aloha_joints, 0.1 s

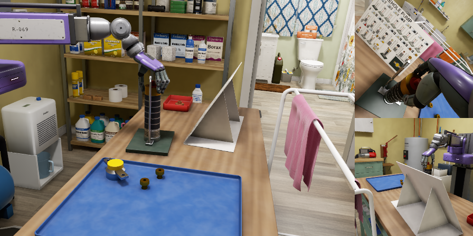R joints -22 91 22 -11 -55 21, 626 218 215, 0 2 -100, 100 8 0, 54, tips 15 11 123, 22 80 123, 4 80 123, -12 71 120, -27 72 108. Torso joints 705. Base. Camera 908 -838 503, -17 92 -34, 98 19 5
[-0.382, 1.591, 0.022, -0.194, -0.967, 0.367, 0.58, 0.015, 0.011, 0.123, 0.022, 0.080, 0.123, 0.004, 0.080, 0.123, -0.012, 0.071, 0.120, -0.027, 0.072, 0.108, 0.705, 0.000, 0.000, 0.000]

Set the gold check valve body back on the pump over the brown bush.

[-0.379, 1.591, 0.022, -0.182, -0.965, 0.364, 0.68, 0.015, 0.005, 0.122, 0.022, 0.086, 0.123, 0.004, 0.087, 0.123, -0.012, 0.080, 0.120, -0.027, 0.080, 0.107, 0.705, 0.000, 0.000, 0.000]
